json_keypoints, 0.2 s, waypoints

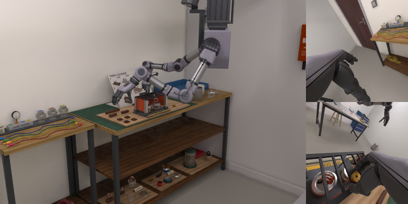R 552 -381 182, 1 0 -100, -4 100 0, 39, tips 15 20 124, 23 74 126, 5 74 125, -11 40 66, -27 38 60. L 578 428 327, 12 -2 -99, -83 -55 -9, 96, tips 15 12 123, 26 -105 124, 5 -106 125, -16 -106 122, -40 -102 103. Base. Camera 76 2350 897, 15 -95 -28, -99 -16 0
{"right": {"points": [551.2, -380.9, 302.1, 553.6, -410.6, 182.1, 551.1, -351.4, 182.0], "thumb": [15.3, 19.7, 124.1], "index": [22.9, 74.1, 125.5], "middle": [5.0, 73.8, 125.1], "ring": [-11.3, 40.3, 65.6], "little": [-27.1, 37.9, 59.9]}, "left": {"points": [563.5, 430.7, 446.3, 529.9, 395.8, 322.1, 626.2, 459.7, 332.3], "thumb": [15.1, 12.0, 123.1], "index": [25.9, -105.4, 124.4], "middle": [5.0, -106.2, 125.3], "ring": [-16.1, -106.3, 121.7], "little": [-39.7, -102.0, 103.2]}, "base": [0.0, 0.0, 0.000]}

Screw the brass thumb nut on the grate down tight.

{"right": {"points": [551.6, -379.5, 304.4, 556.1, -408.4, 184.3, 546.8, -349.7, 184.5], "thumb": [14.7, 19.0, 124.1], "index": [23.0, 74.1, 125.5], "middle": [5.0, 74.6, 125.4], "ring": [-11.6, 40.7, 65.3], "little": [-27.2, 38.1, 59.3]}, "left": {"points": [563.6, 431.0, 446.3, 529.9, 395.9, 322.3, 626.2, 459.8, 332.2], "thumb": [15.0, 11.9, 123.1]}, "base": [-0.1, 0.0, 0.000]}
